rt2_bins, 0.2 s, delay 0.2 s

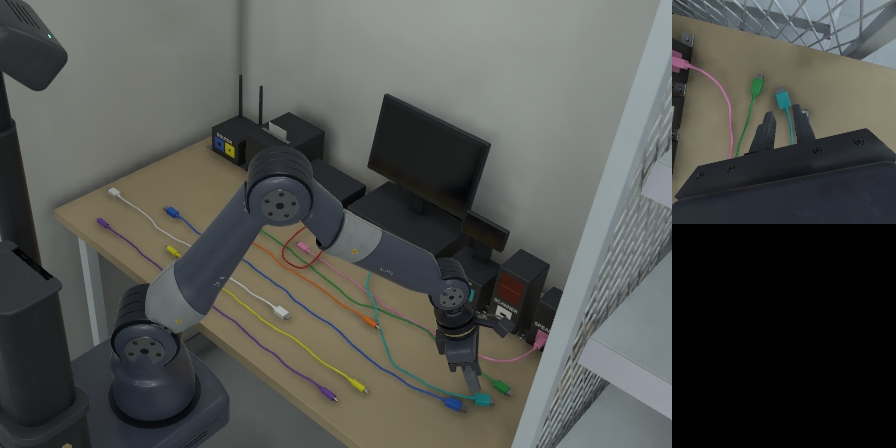R 444 -428 861, 19 -32 -93, -86 -52 0, 27. Base. Camera -528 -834 1969, 62 48 -61, 66 -75 8

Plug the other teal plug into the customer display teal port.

0 130 125 119 130 128 130 193 128 128 128
